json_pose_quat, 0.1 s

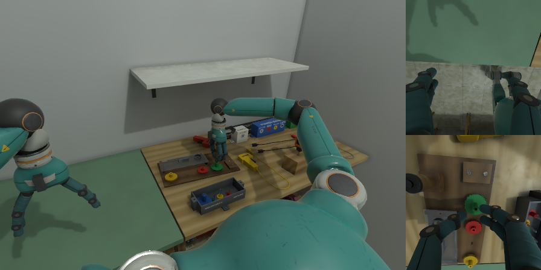R 585 -193 74, 0 1 -100, -100 0 0, 22, tips 0 -20 145, 12 19 147, -12 19 146. L 361 361 221, 0 0 -100, 0 -100 0, 126, tips 0 75 145, 12 -74 147, -12 -74 147. Base. Camera -94 239 617, 78 -41 -48, -46 -89 2
{"right": {"position": [0.585, -0.193, 0.074], "rotation": [0.002, -0.708, 0.706, 0.003], "gripper": 0.022, "thumb": [0.000, -0.020, 0.145], "index": [0.012, 0.019, 0.147], "middle": [-0.012, 0.019, 0.146]}, "left": {"position": [0.361, 0.361, 0.221], "rotation": [0.000, 1.000, 0.001, 0.000], "gripper": 0.126, "thumb": [0.000, 0.075, 0.145], "index": [0.012, -0.074, 0.147], "middle": [-0.012, -0.074, 0.147]}, "base": [0.000, 0.000, 0.000]}

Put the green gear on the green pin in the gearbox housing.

{"right": {"position": [0.584, -0.192, 0.066], "rotation": [0.002, -0.708, 0.706, 0.002]}}
